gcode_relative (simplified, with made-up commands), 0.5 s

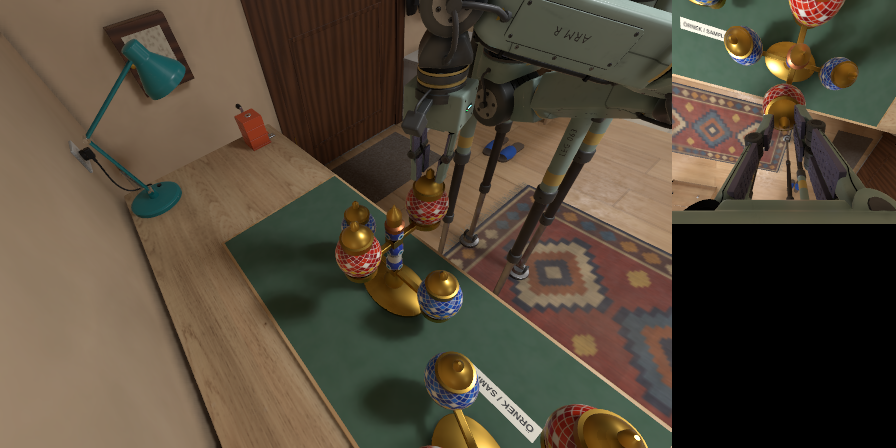R 577 69 314, 0 -1 -100, 22 -98 0, 25. Base. Camera 926 312 664, -34 -57 -75, -76 63 -14

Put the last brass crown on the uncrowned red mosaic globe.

G91 G1 X0.1 Y-6.9 Z23.4 A0.0 B0.0 C0.0 S25.4
